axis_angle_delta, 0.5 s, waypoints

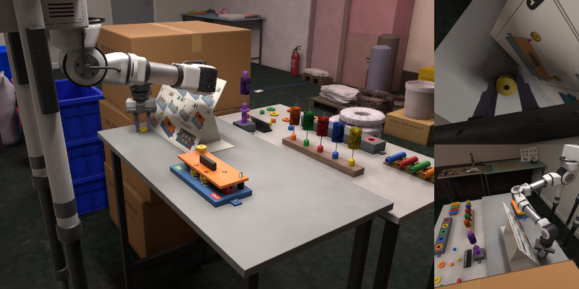R 532 356 14, 0 -1 -100, 86 -51 0, 32. Base. Camera -27 -1035 550, 50 78 -38, 84 -55 0

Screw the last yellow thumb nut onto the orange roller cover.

position: -0.2 -2.3 3.2; rotation: 0.06 -0.52 0.85 0.1; gripper: 0.0
base: 0.0 0.0 0.0
